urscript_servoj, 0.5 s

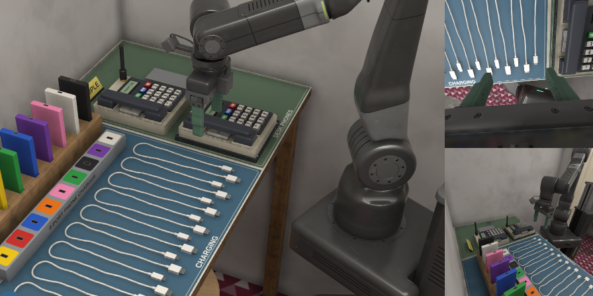R joints -47 10 101 0 69 26, 343 205 164, 1 0 -100, 36 -93 0, 80. Torso joints 373. Base. Camera -466 1027 1013, 53 -57 -63, -71 -70 3
servoj([-0.8171, 0.1714, 1.7680, -0.0047, 1.1973, 0.4459])
rq_move(69)
set_torso([0.373])
set_base([0.000, 0.000, 0.0000])

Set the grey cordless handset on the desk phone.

servoj([-0.8142, 0.1731, 1.7710, -0.0047, 1.1927, 0.4428])
set_base([0.000, 0.000, 0.0001])
